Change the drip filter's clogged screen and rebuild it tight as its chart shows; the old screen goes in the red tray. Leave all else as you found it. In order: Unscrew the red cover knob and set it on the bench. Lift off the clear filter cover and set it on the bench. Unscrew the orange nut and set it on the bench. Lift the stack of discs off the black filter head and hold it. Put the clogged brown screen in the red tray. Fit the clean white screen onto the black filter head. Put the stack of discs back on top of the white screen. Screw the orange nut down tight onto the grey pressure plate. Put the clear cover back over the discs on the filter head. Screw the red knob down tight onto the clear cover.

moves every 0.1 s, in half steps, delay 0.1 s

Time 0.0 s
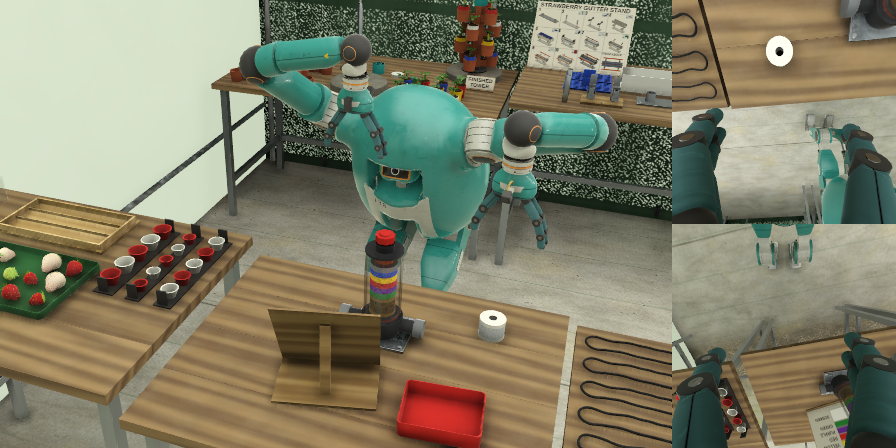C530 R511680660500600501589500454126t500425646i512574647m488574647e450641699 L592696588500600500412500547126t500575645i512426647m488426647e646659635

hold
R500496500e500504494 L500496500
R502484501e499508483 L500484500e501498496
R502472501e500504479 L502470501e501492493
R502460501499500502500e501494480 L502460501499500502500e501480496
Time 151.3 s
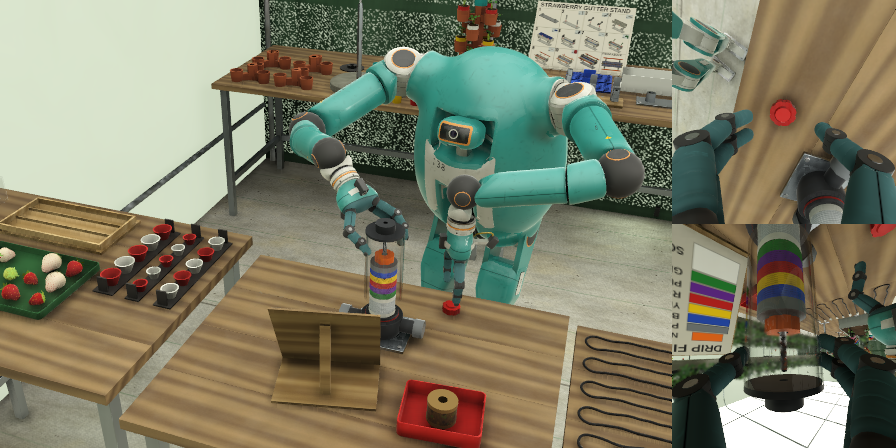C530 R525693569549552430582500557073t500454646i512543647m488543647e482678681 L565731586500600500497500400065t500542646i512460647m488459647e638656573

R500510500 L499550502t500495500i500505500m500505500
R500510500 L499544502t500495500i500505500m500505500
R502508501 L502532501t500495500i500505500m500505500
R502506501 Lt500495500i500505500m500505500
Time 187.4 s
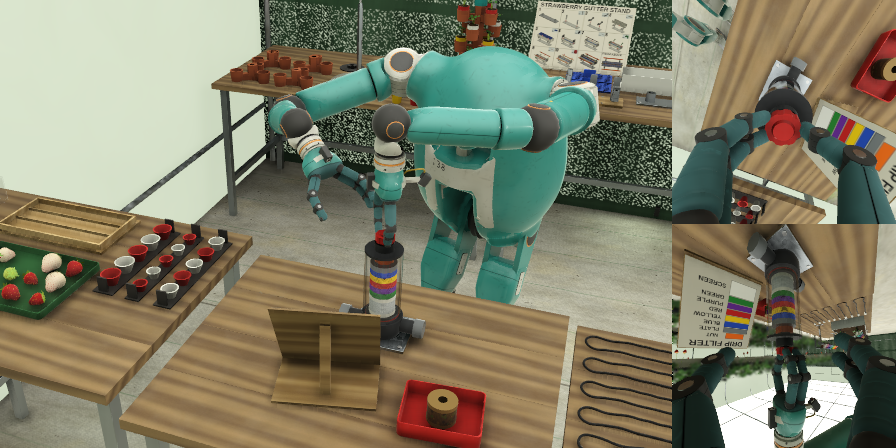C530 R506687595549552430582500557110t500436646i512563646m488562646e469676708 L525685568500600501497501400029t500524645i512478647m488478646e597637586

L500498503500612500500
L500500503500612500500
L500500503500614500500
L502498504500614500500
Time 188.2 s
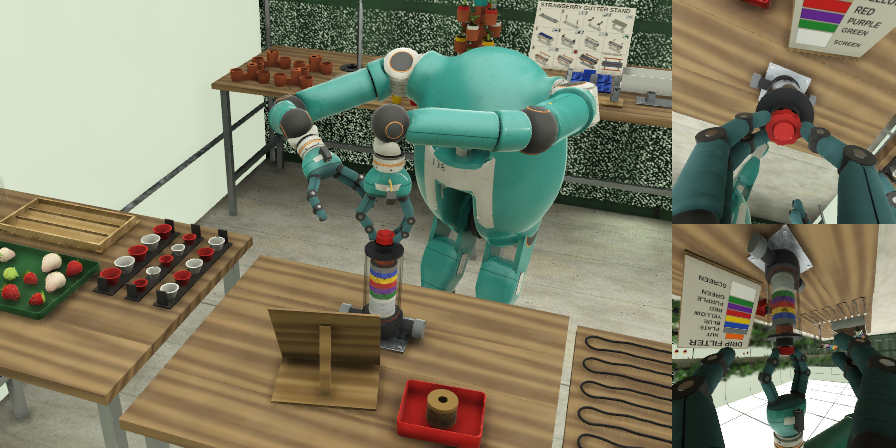C530 R506687595549552430582500557110t500436646i512563646m488562646e469676708 L525685568500600500401500514029t500525645i512478647m488479646e597638586

L502498501500566500500
L502498501500526500500t500475490i500518493m500515494
hold
hold
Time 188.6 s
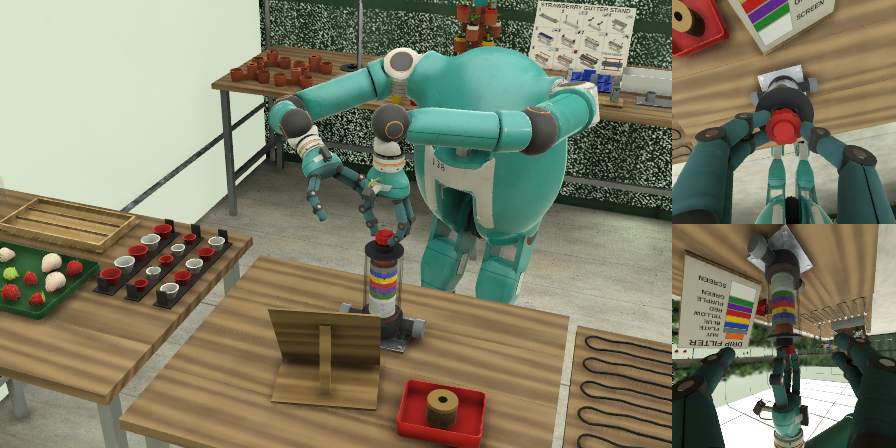C530 R506687595549552430582500557110t500436646i512563646m488562646e469676708 L525685568500600500420500561029t500525645i512478647m488479646e597639585

L503498503500526500500
L503498503500552500500
L502498501500562500500
L502498501500560500500
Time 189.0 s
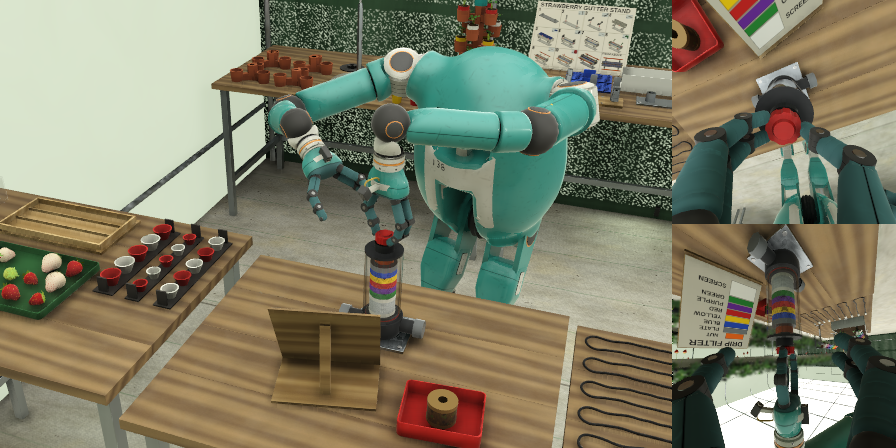C530 R506687595549552430582500557110t500436646i512563646m488562646e469676708 L525685568500600500433500574029t500524645i512477647m488479646e597639585

L502498501500540500500
hold
Lt500477490i500521492m500515495
hold
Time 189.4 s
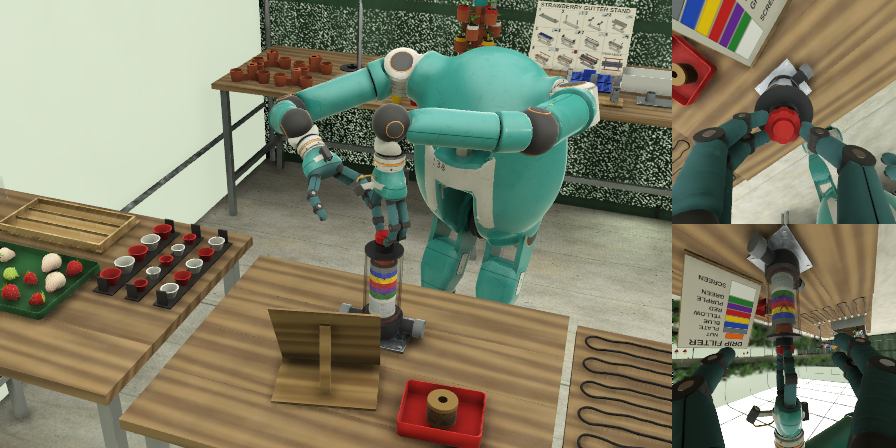C530 R506687595549552430582500557110t500436646i512563646m488562646e469676708 L525685568500600500456500590029t500524645i512476647m488479646e597639585

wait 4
L498496499
hold
hold
L500498500500506500500t500482494i500516495m500511497
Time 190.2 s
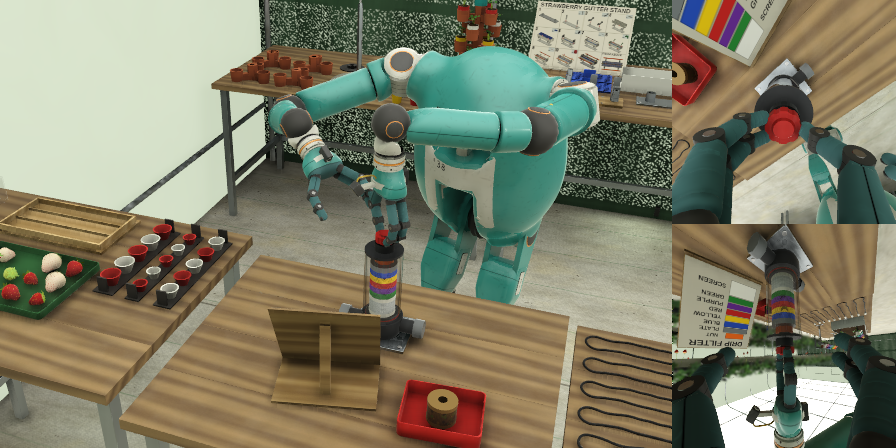C530 R507687595549552430582500557110t500436646i512563646m488562646e469676708 L525685568500600500455500590029t500524645i512476646m488479646e597639585

Lt500494498i500506499m500504499
Lt500501500i500499500m500499500
L498498499500502500500t500502500i500498500m500498500
L498498499500500500500t500503500i500497500m500496500
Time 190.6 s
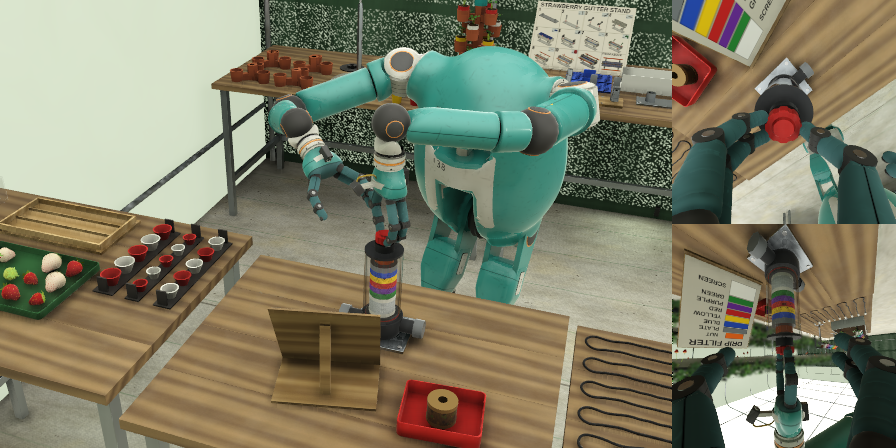C530 R507687595549552430582500557110t500436646i512563646m488562646e469676708 L525685568500600500457500590032t500526645i512474647m488478646e597639585

L498496499t500503500i500497500m500496500
L500482500t500512500i500489500m500486500
L503464500t500519500i500482500m500479500
L520444499500494503500
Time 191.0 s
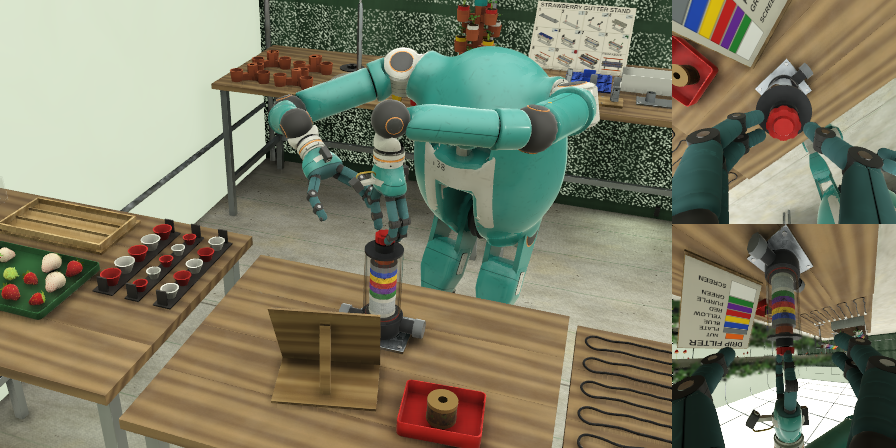C530 R506687595549552430582500557110t500436646i512563646m488562646e469676708 L525682568500600500457500590048t500534646i512467647m488469647e597638586

L539436497501488508500m500490500
L562454496502480513500
L578480496504472517500
L582494497506468518500
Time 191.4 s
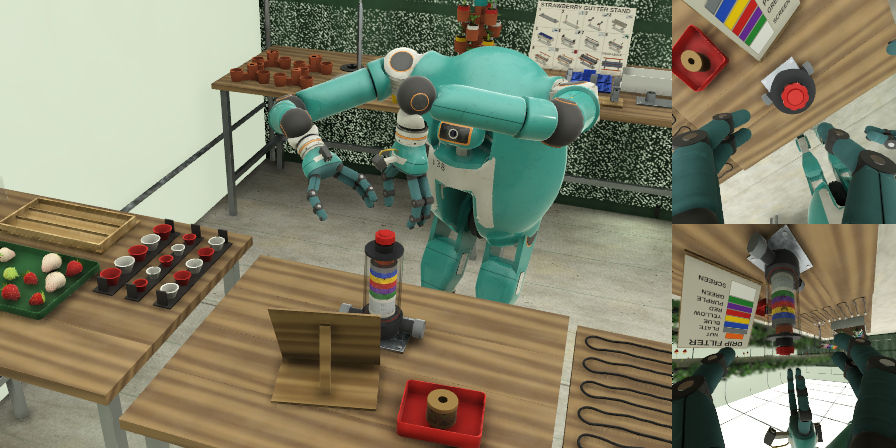C530 R506687596549552430582500557110t500436646i512563646m488562646e469676708 L535672567493600500447496585074t500546645i512455647m488455647e607633582

L576494497506468518500
L574494498507470517500
L571494498508474515500
L559496499506482511500
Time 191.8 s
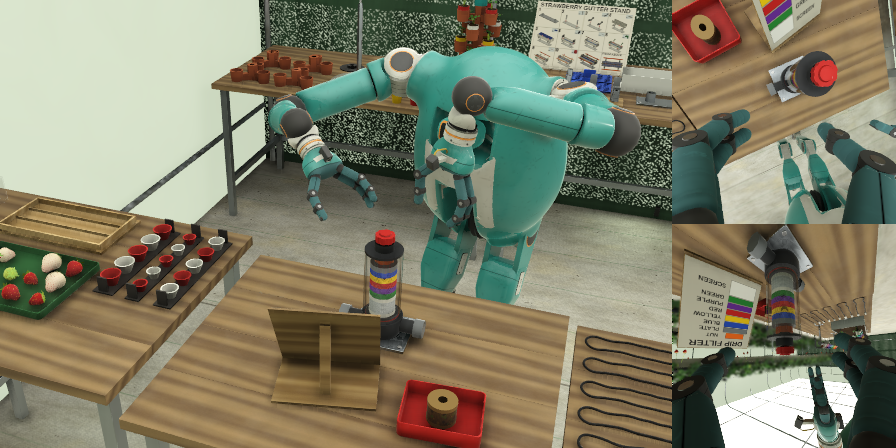C530 R506687596549552430582500557110t500436646i512563646m488562646e469676708 L551670567479598501430484569074t500546645i512455647m488455647e633635575

L544498498505488507500
L523498498
hold
L500500500500500500500
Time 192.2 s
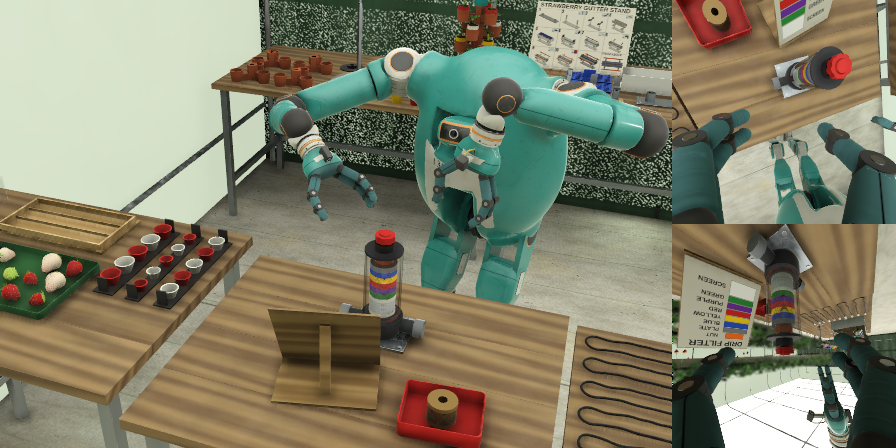C530 R507687595549552430582500557110t500436646i512563646m488562646e469676708 L559670566474597502425479563074t500546645i512455647m488455647e646635575

hold
hold
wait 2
L498502499
hold
